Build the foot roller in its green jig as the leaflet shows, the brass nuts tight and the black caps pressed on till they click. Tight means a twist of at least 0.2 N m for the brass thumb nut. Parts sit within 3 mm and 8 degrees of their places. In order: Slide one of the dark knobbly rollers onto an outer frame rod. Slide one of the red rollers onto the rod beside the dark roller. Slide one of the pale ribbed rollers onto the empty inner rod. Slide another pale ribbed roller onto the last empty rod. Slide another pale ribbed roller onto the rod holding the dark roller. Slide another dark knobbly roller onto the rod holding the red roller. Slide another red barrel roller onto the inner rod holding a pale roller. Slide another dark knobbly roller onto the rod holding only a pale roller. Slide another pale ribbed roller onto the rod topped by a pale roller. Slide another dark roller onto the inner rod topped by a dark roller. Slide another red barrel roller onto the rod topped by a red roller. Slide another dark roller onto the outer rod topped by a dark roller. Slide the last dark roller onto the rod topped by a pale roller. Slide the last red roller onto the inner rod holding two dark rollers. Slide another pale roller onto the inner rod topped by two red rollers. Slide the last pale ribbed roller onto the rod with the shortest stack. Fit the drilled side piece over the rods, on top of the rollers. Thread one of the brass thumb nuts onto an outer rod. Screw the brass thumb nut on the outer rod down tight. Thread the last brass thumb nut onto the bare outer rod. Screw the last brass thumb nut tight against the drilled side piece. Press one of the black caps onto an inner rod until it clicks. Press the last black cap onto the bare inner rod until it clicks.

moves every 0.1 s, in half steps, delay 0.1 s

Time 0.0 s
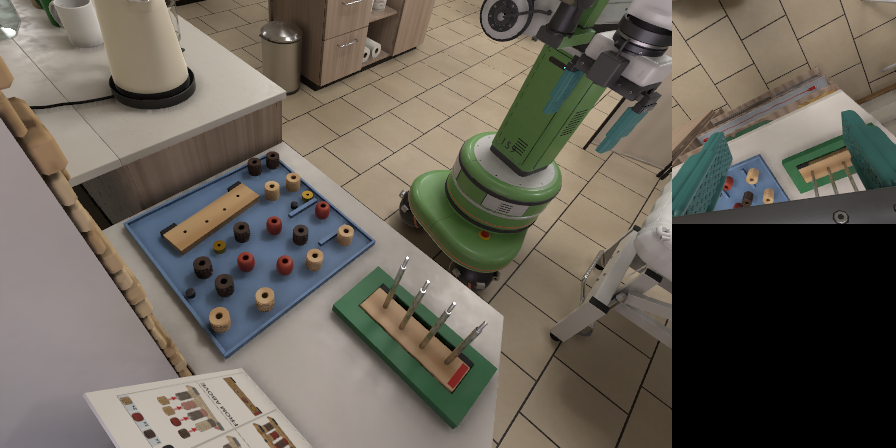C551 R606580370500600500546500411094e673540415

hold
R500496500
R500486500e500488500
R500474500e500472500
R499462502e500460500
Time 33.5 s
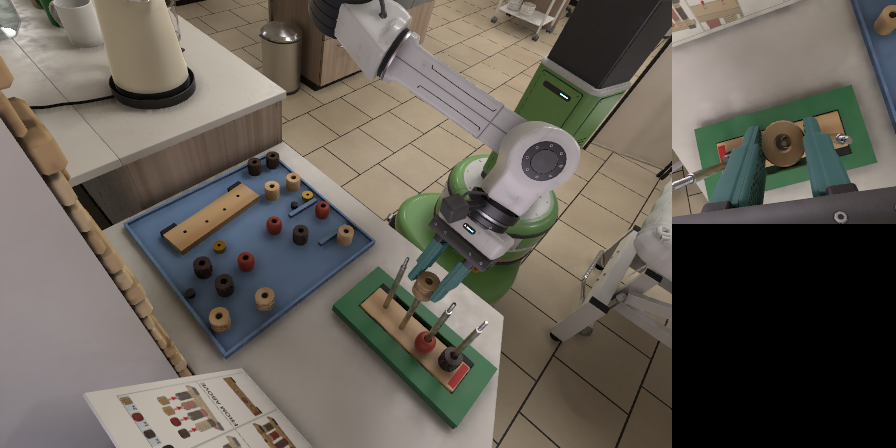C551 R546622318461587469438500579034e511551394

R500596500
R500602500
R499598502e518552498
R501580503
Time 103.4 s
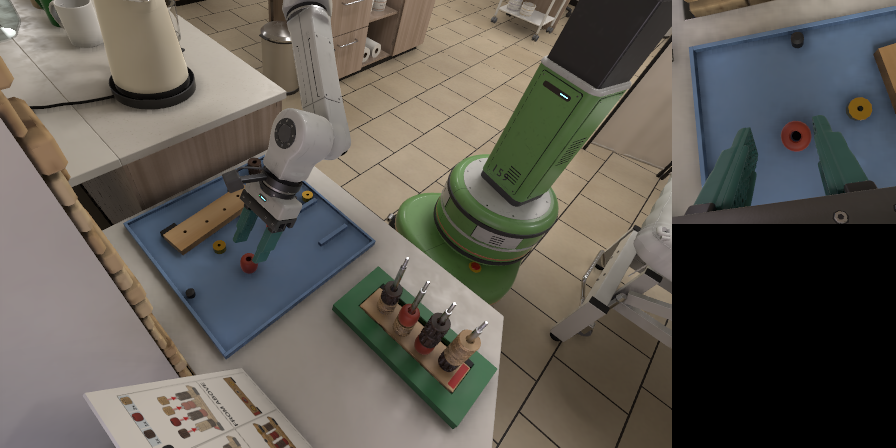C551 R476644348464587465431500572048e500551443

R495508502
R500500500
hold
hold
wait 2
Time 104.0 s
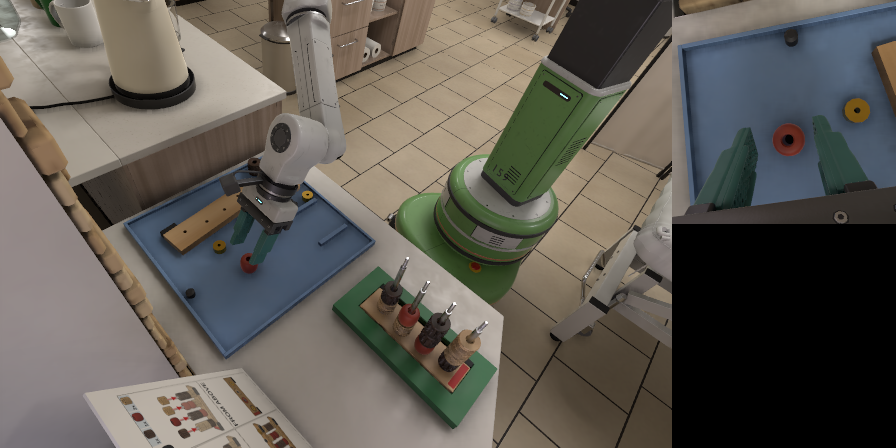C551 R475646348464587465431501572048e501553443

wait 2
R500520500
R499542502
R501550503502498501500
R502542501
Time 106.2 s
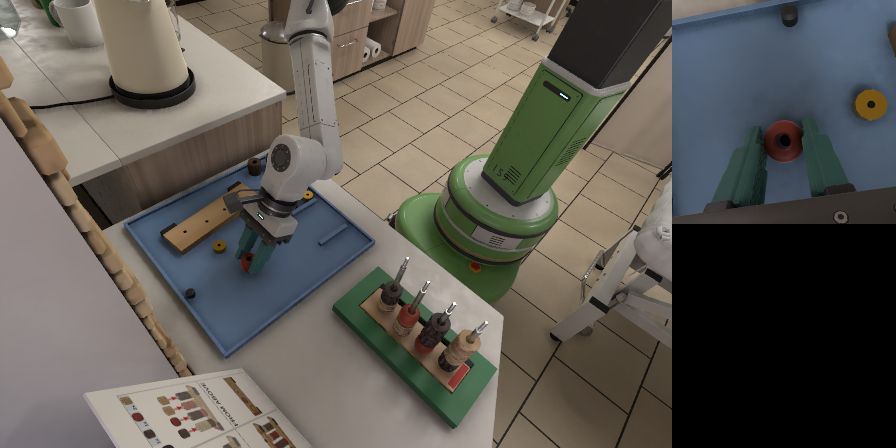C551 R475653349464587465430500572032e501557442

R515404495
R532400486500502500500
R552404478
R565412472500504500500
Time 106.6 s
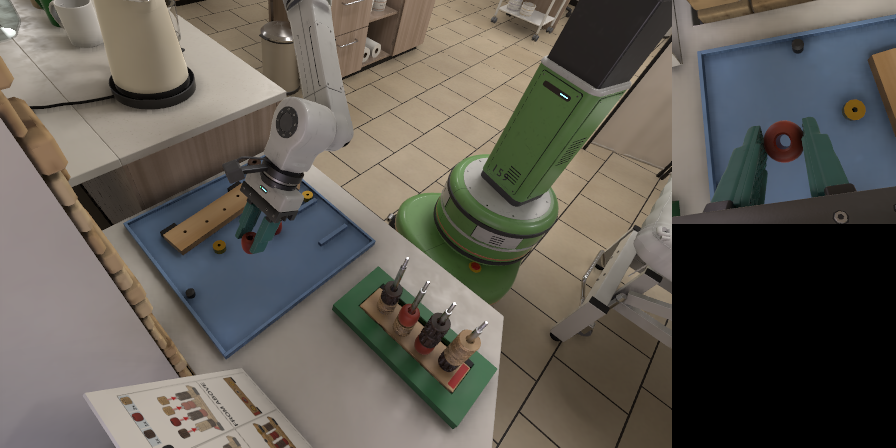C551 R480633347464587465431500572032e499542443

R570416470
R578426466
R583434463500502500500
R590444462500504500500
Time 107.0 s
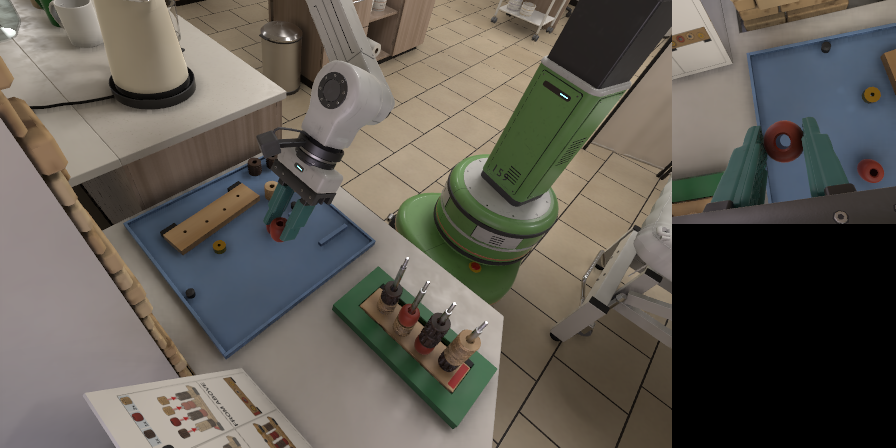C551 R495616340463586466432500573032e498533436

R595454459500504500500e506476430
R600468457500504500500
R603480455500506500500
R604492456
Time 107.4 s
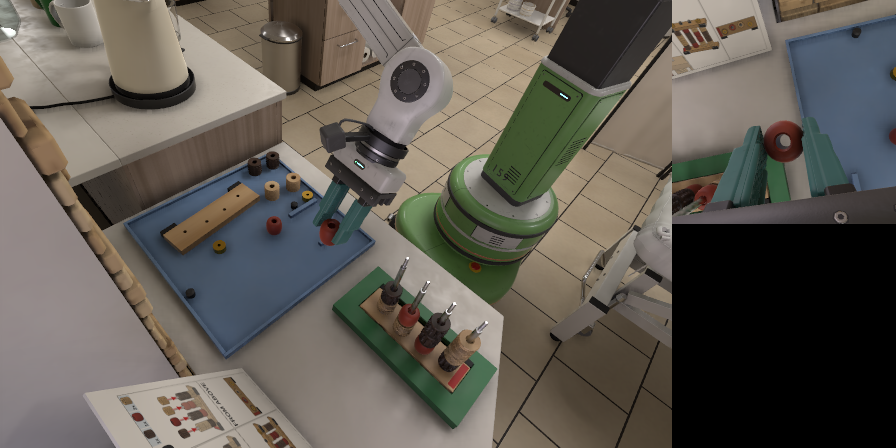C551 R515608331462586467434500575032e500531420

R603498455501504498500
R600500457501504498500
R597502460500504500500e533512406
R577502468
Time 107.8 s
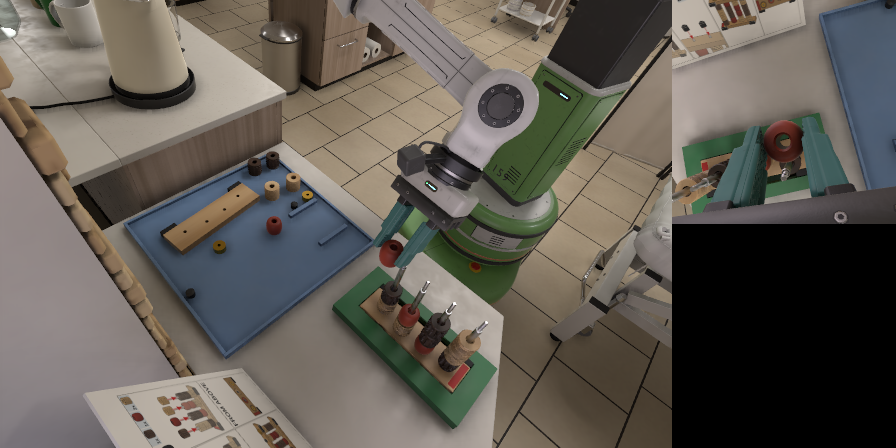C551 R537607322462587469437500578032e506534400

R555502477500502500500
R527500488
hold
hold
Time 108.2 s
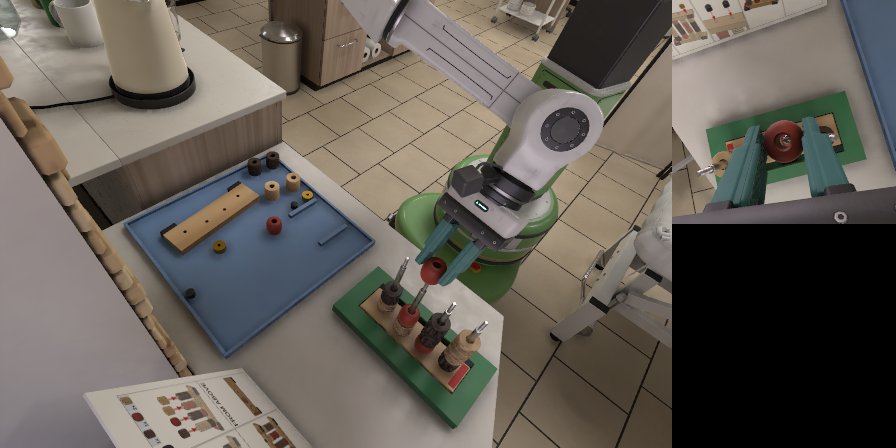C551 R547608318461587469438500578032e509536393

hold
R502516501
R502532501
R500542500
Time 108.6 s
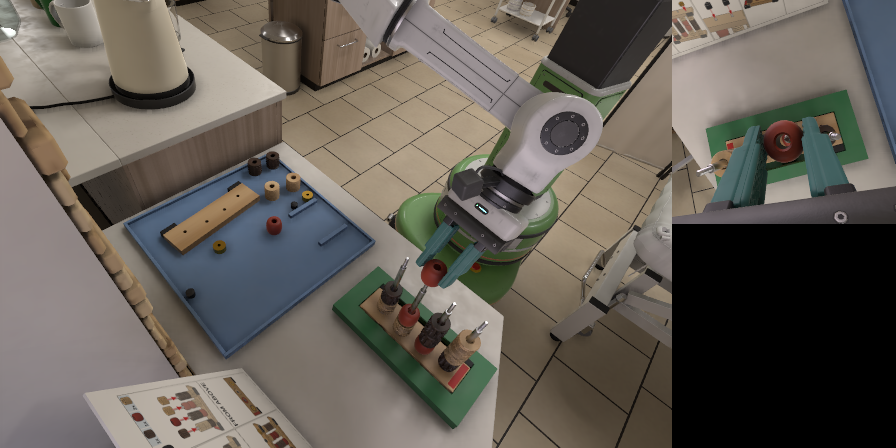C551 R547610318461587469438500578032e509536393

R500544500
R502548501
R500554500
R500562500
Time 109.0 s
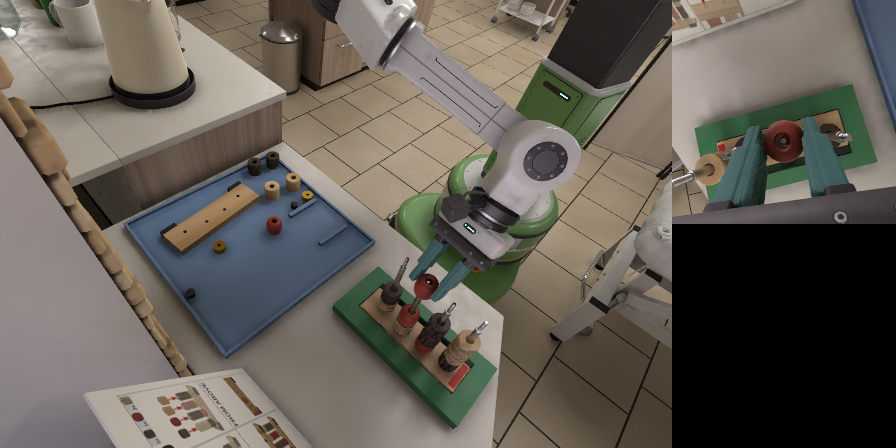C551 R547620318461587469438500578032e510543392

R500566500e511538493
R501556503
R501540503500500500510
R500522500500500500506
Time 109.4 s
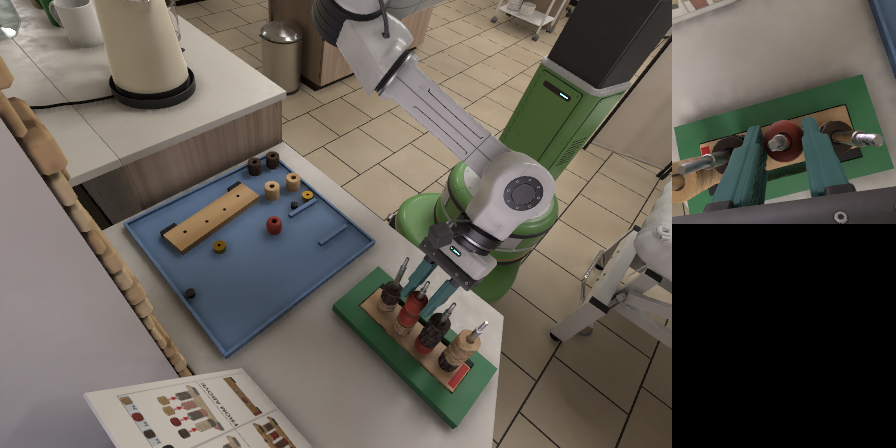C551 R547632318461587469438500578032e512551391

hold
R500498500
hold
hold
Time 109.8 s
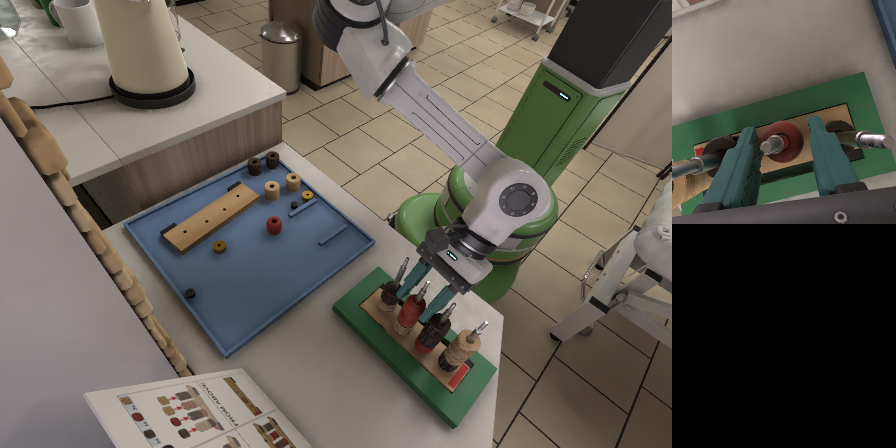C551 R547634318461587469438500579039e512553391

hold
hold
R516488514
R534478529
R546470539
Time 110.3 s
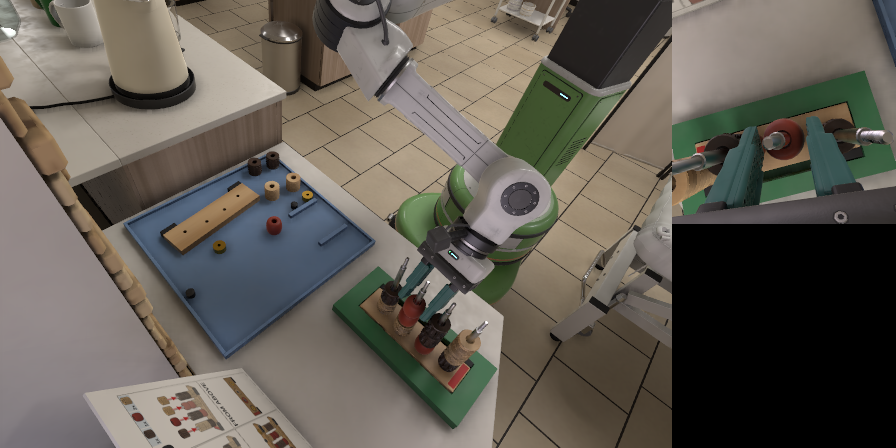C551 R548633319461587469438500578038e512552391

R543470547500500500510
R519480555
R487494561
R455506567e464484566
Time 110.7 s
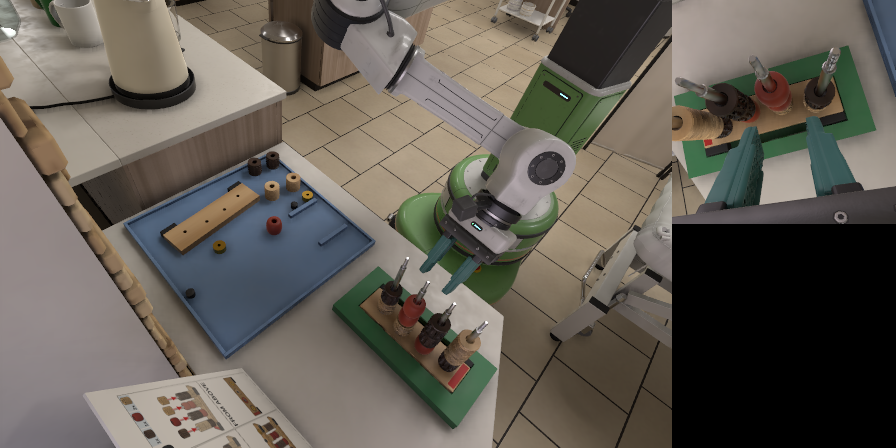C551 R555628330461587469438500578038e510551396

R436514573502498501500
R428516579
R429516581500498500500
R428516583500498500500
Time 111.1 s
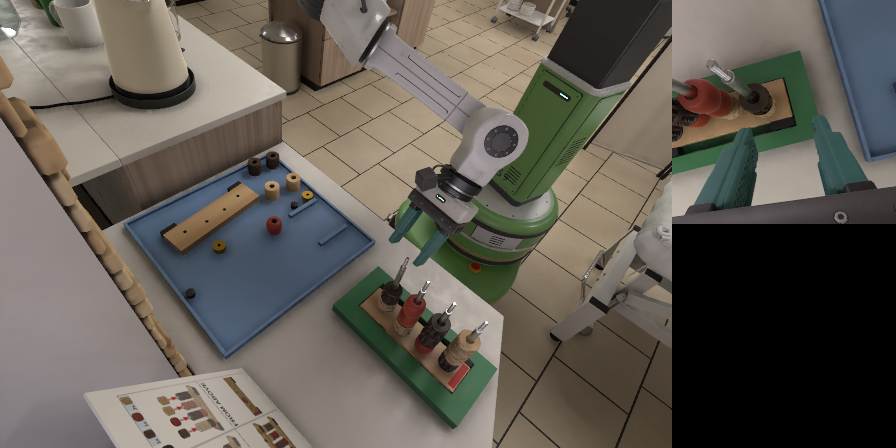C551 R542630346461587469437500578048e502547416

R430516584500496500500e481492627
R432516584e493510640
R432516584500498500500e506520653
R432516584500496500500e520520653
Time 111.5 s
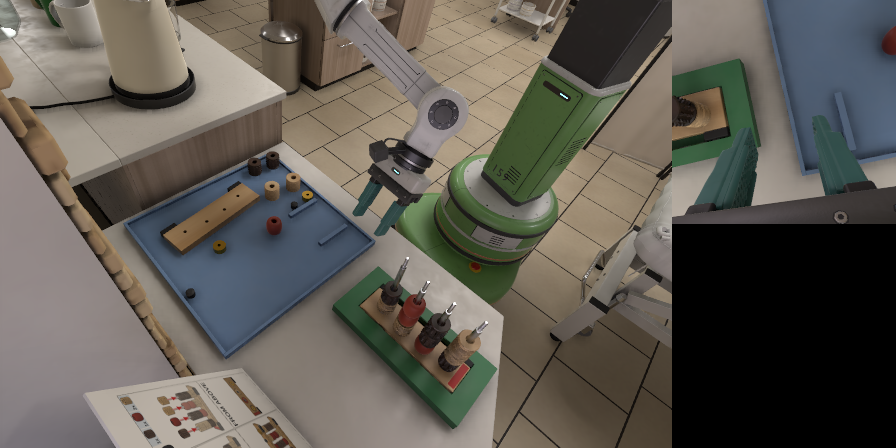C551 R529634361462587468436500577048e499547437

R432516584e529508646
R432516584500498500500e538502632
R434516585500498500500e545496624
R434516585500498500500e553498616
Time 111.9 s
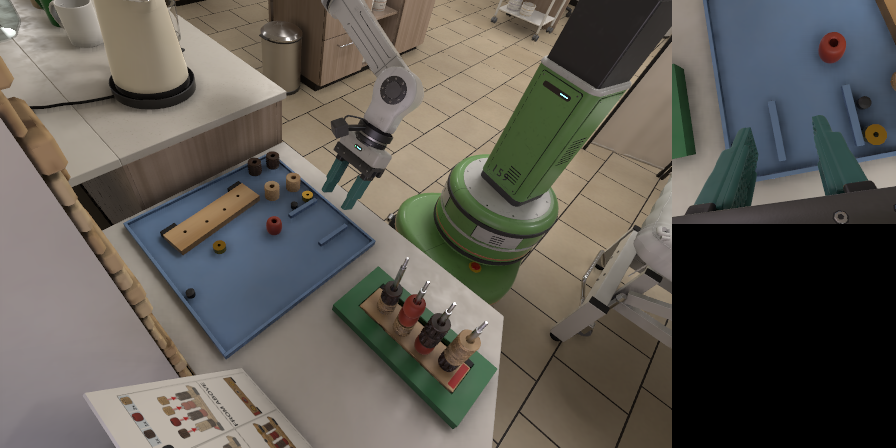C551 R514637379462587467434500575048e505549468

R432516584500498500500e558498607
R432516584500498500500e562502596
R434514585500496500500e564500588
R434516585e557492573
